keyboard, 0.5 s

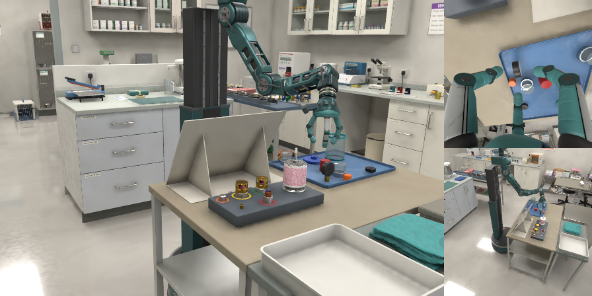R 376 346 1396, 0 100 0, 16 0 99, 62, tips 0 -39 153, 34 20 152, -34 20 153. Base. Camera 508, 0 26 97, 100 -1 0

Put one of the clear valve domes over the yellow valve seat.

> d73 f47 w59 q2 x1
